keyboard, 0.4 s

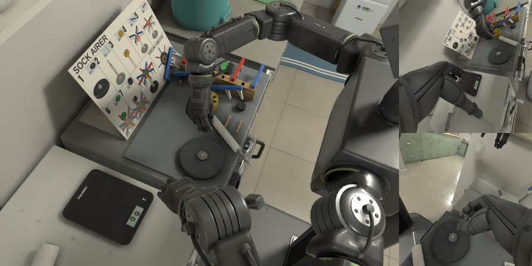R 77 737 516, 32 94 -10, -34 1 -94, 12, tips 13 28 105, 21 53 106, 6 52 105, -8 34 53, -18 33 48. L 20 596 217, 4 100 -7, 50 -8 -86, 81, tips 13 10 103, 18 -89 104, 3 -90 105, -11 -90 102, -24 -88 86. Base. Camera 939, 6 83 55, 100 -7 0

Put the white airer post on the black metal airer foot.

R> d40 f69 w16 i14 e17 j22 z28 thumb -1 -4 0 index 0 3 -1 middle 0 5 0 ring 0 0 2 little 0 0 2 L> d1 w1
